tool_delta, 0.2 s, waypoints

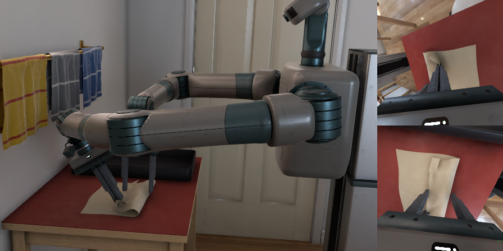R -145 508 1270, -1 99 -14, 99 0 -10, 73. L -196 506 1187, 53 85 -6, -84 53 9, 2. Base. Camera 539, 1 23 97, 100 -3 0

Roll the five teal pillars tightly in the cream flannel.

R501500508 L500500500500500500503 B500500500
